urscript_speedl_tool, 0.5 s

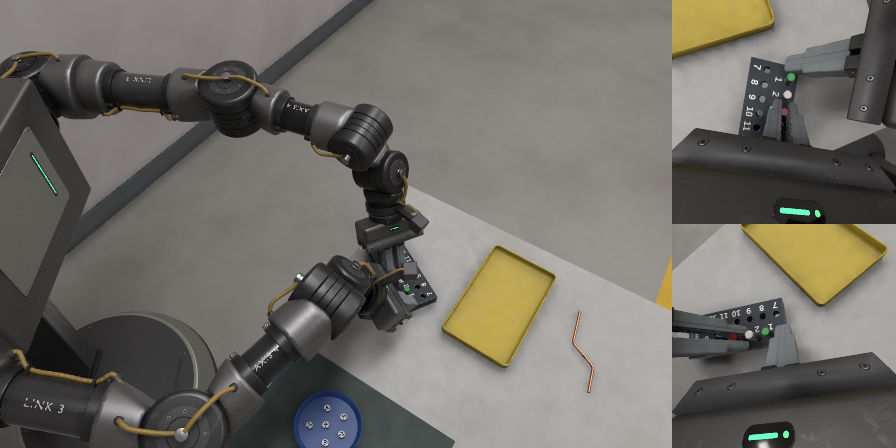R 136 828 464, 61 74 29, 42 0 -91, 0. L 117 821 523, 18 89 -43, -92 0 -39, 8. Camera 1663, 1 79 61, 100 -1 0

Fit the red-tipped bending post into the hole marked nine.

speedl(in_tool([0.000, 0.000, 0.000, 0.00, 0.00, 0.00]), a=5) # right
rq_move(254) # right
speedl(in_tool([0.018, 0.001, -0.033, 0.00, 0.00, 0.00]), a=5) # left
rq_move(255) # left
